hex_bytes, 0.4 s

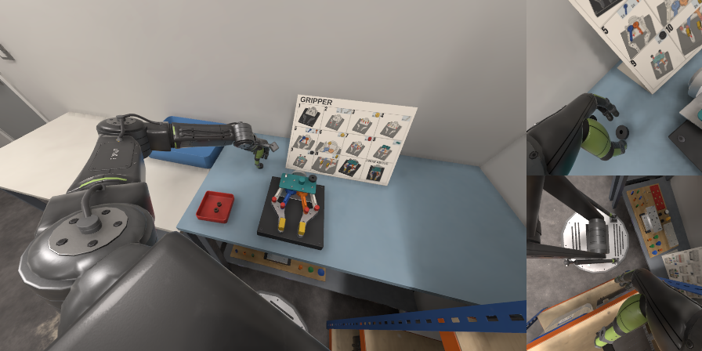R 201 668 -232, 18 76 -63, -23 65 72, 96, tips 15 -12 123, 21 106 124, 4 106 125, -13 107 122, -28 104 102. L -8 530 544, 0 100 0, -40 0 -91, 45, tips 15 -17 124, 24 -77 126, 7 -77 125, -10 -40 66, -21 -39 60. Base. Head 33 49. Camera 1424, 0 76 65, 100 0 0

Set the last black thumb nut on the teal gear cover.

8008008008008008000008008008008008008008008008008008008008008008008037FD823800800800891800800800800800800800800800800800800800800800800800800800800
